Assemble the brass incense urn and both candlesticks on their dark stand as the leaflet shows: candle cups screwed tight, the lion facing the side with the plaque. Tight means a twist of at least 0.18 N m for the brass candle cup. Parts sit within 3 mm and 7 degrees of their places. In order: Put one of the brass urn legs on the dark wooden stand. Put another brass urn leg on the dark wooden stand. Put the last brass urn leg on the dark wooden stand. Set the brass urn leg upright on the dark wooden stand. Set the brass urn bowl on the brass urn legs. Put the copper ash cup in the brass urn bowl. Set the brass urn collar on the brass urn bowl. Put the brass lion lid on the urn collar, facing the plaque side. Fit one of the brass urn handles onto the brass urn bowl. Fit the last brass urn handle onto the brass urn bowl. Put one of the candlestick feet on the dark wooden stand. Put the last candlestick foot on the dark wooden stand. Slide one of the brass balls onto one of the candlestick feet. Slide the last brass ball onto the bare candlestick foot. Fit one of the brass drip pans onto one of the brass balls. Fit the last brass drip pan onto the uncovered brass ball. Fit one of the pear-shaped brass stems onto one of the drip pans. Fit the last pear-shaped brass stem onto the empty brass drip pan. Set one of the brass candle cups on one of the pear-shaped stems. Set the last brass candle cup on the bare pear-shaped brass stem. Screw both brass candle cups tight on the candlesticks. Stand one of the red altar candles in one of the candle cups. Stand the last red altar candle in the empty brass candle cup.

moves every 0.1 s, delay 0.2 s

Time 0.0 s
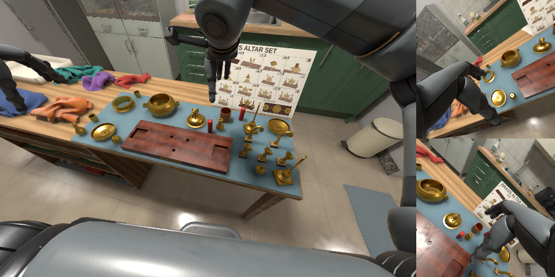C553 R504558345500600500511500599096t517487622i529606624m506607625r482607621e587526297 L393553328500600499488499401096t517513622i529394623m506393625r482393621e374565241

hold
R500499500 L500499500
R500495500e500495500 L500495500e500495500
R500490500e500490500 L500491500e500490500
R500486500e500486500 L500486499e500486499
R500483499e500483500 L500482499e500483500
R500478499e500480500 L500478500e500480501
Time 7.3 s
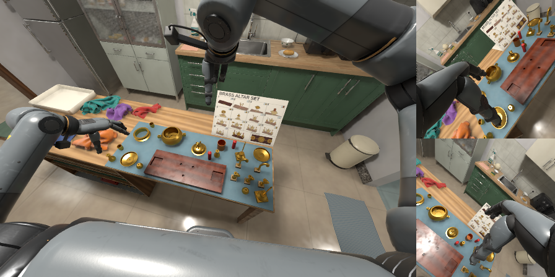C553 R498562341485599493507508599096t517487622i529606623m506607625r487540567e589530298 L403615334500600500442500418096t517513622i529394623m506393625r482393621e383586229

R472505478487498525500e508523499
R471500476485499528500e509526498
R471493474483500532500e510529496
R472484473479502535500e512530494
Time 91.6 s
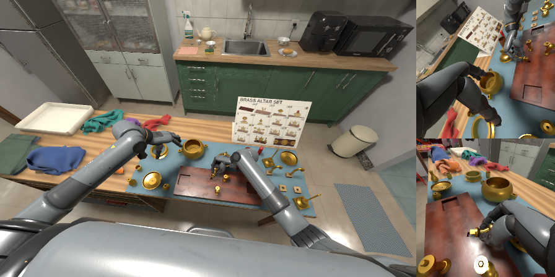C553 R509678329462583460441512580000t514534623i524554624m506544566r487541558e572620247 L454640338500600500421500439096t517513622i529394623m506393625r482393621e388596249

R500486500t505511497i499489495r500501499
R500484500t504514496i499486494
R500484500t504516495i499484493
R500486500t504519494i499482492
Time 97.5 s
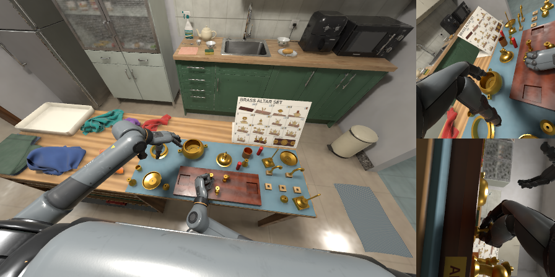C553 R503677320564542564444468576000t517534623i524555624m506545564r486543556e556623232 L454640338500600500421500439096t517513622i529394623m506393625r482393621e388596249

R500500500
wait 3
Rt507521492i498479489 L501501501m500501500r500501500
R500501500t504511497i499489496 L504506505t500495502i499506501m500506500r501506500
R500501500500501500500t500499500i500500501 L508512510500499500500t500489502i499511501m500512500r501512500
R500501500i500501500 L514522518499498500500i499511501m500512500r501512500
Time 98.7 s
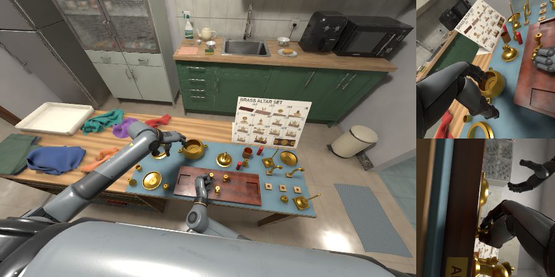C553 R503677320564542564445468577004t516531623i524558624m506545564r486543556e556623232 L463653349500600498423499436071t517497624i527411625m506410625r484410621e397603260

Rt500486500i501514500m500498507r500497506 L515530518t500495500i500504500m500502500
Rt500491500m500499508r500498507 L509521511501499500500t500499500i500501500m500502500
R500500500t500497500m500500506r500499506 L504513505501499500500t500497500i500502500m500502500
Rr500500504 L501506502t500489500i499507500m500505500
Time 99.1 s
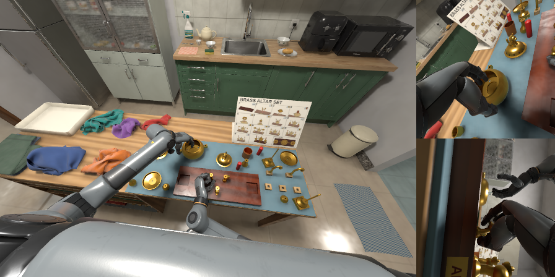C553 R503677320564542564445468577021t517519623i526571625m506543570r487540562e556623232 L469666357499600497425498434063t517492624i527414625m506413625r484413621e406608267

Rm500500502r500500503 Lt500498500i500501500m500501500
R497497498i500501500 Lt500503500i500498500m500499500
R492495496m500500501
R485491492
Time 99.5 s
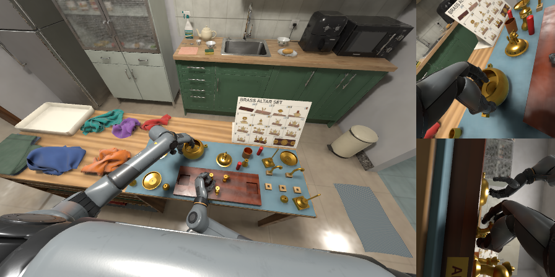C553 R502676320564542564445468577022t517520623i526573625m506543574r487540566e556623232 L469668357500600498425498434059t517490624i527415625m506415625r484413621e407608267

R480488489
R477483488498501502500
R477478489496501505500
R487470496493502508500
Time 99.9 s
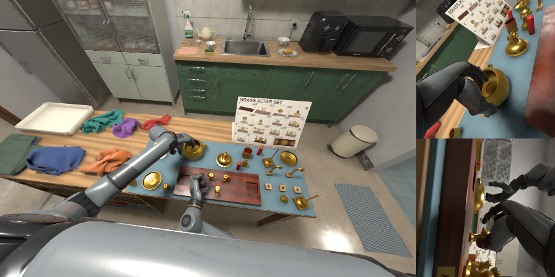C553 R495671316564543563445468577022t517520623i526573625m506544575r487540567e551623229 L469668357500600498425498434062t517492624i527414625m506414625r484413621e407608267

R501464505491504511500
R519465516489504513500
R533469524489504514500
R543476530490504514500e519500498
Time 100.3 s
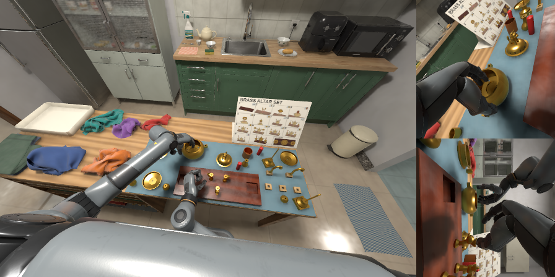C553 R495658317558561553454471584022t517520623i526573625m506544575r487540567e552623222 L470668357500600498425498434062t517492624i527414625m506414625r484413621e407608268

R546482532490504514500e529501515
R547487533490504514500e536500525
R548491534490505515500e530498521
R549493534490505515500e520497515
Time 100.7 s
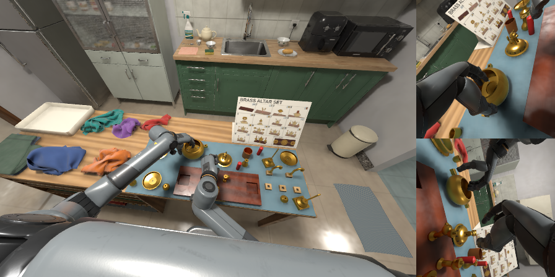C553 R514650330546580539465476590022t517520623i526573625m506544575r487540567e563623226 L469668357500600498425498434062t517492624i527414625m506414625r484413621e407608267

R548494533491505515500e515497514
R548494532491504516500
R548495533491504516500
R548495533492504515500
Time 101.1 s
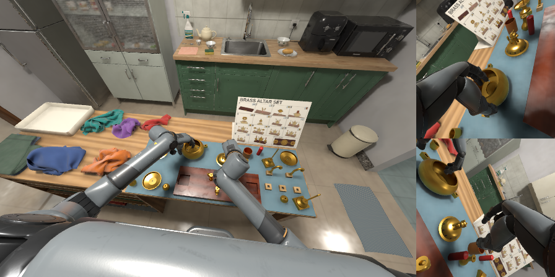C553 R537648346524594522477483596022t517520623i526573625m506544575r487540567e572622234 L469668357500600498425498434062t517492624i527414625m506414625r484413621e407608268

R546496531493504515500
R540496527494504514500
R533497522495503511500
R522497514497502507500
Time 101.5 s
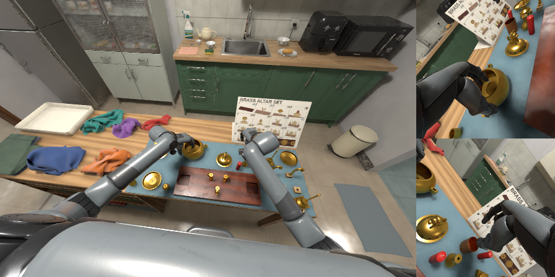C553 R553646357506599512485489598022t517520623i526573625m506544575r487540567e578618243 L469668357500600498425498434062t517492624i527414625m506414625r484413621e407608267

R512498508498502504500
R505500503
hold
hold
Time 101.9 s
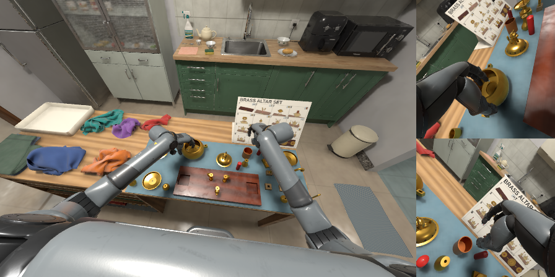C553 R560646362499600508488492599022t517520623i526573625m506544575r487540567e581617247 L469668357500600498425498434062t517492624i527414625m506414625r484413621e407608267

hold
L499503500
L498508499
L496513498
L495517497
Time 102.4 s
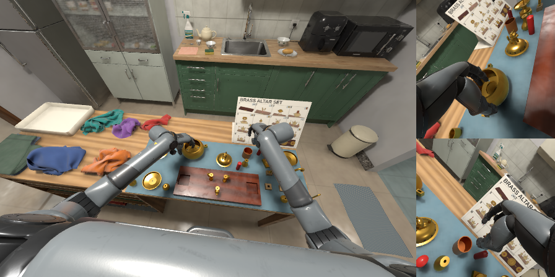C553 R560646362499600509488491599022t517520623i526573625m506544575r487540567e581617247 L469670357500600498425498434062t517492624i527414625m506414625r484413621e407608267

L495519496
L496518496t500499500i500502500m500503500r500503500
L497513497t500497500i500505500m500505500r500505500
L498508498m500505500
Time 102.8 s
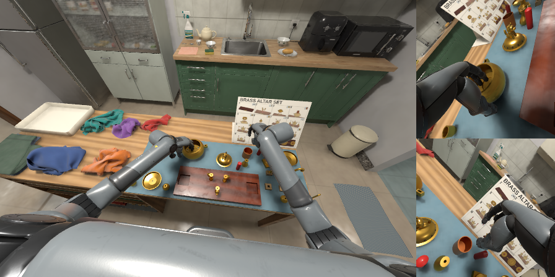C553 R560646362499600509488491599022t517520623i526573625m506544575r487540567e581617247 L467676356500600498425498434062t517492624i527414625m506414625r484414621e408609266

L500504499t500497500i500505500m500505500r500505500
R500499500 Lt500497500i500505500m500505500r500505500
L500500500t500496500i500505500m500505500r500505500
Li500505500m500505500r500505500
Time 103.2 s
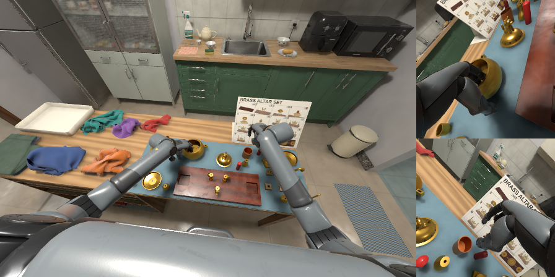C553 R560646362499600508488491599022t517520623i526573625m506544575r487540567e581617247 L467680355500600498425498434053t517489624i527420625m506420625r484420621e409610265

Lt500496500i500505500m500505500r500505500
Lt500496500i499505500m500505500r500505500
Lt500496500i499506500m500505500r500505500
Lt500495500i499506500m500505500r500505500
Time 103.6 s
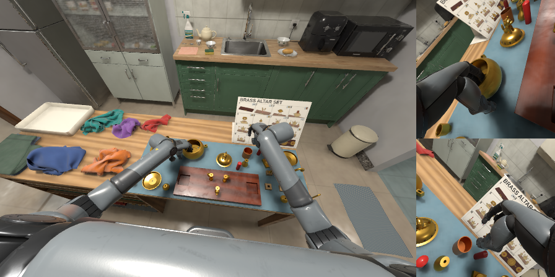C553 R560646362499600509488491599022t517520623i526573625m506544575r487540567e581617247 L467680355500600498425498434041t517484624i526427625m506427625r485427621e409610265

Lt500495500i499506500m500505500r500505500
Lt500494500i499506500m500505500r500505500
Lt500494500i499506500m500505500r500505500
Lt499494500i499506500m500505500r500505500
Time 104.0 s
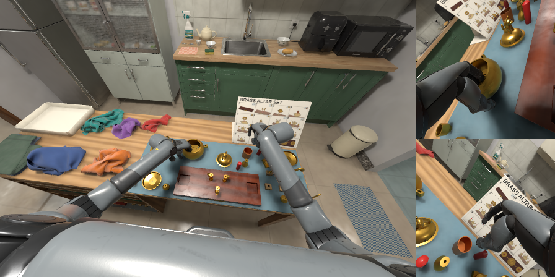C553 R560646362499600509488491599022t517520623i526573625m506544575r487540567e581617247 L467680355500600498425498434030t517480624i525433625m506433625r486432621e408610266

Lt499494500i499506500m500505500r500505500
Lt500494500i499506500m500505500r500505500
Lt500494500i500502500m500505500r500505500
Lt500493500i500501499m500505500r500505500
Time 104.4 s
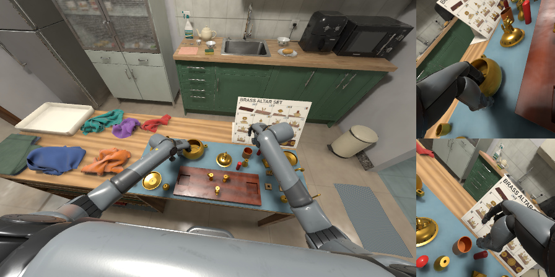C553 R560646362499600509488491599022t517520623i526573625m506544575r487540567e581617247 L467680355500600498425498434015t517471624i525441625m506440625r486439621e408610265

Lt500494500m500505500r501506500
Lt500498500m500506500r500500499
Lt501493498i500504499m500501499r500503499
L499500500500499500500t502483494i499510497m500502498r500504498
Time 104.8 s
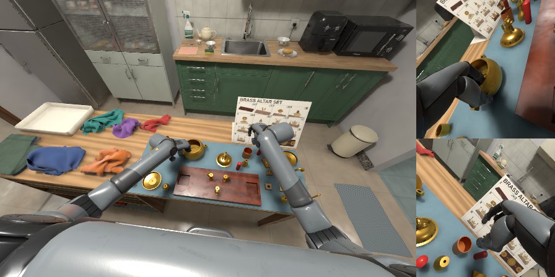C553 R560646362499600508488491599022t517520623i526573625m506544575r487540567e581617247 L467680355499600497425498434007t517467625i525441625m506445625r486442622e408610266

Lt503474489i499515494m500504496
Lt503473488i499514494m500505497r500505498
hold
Lt502480492i499507498m500503499r500504499
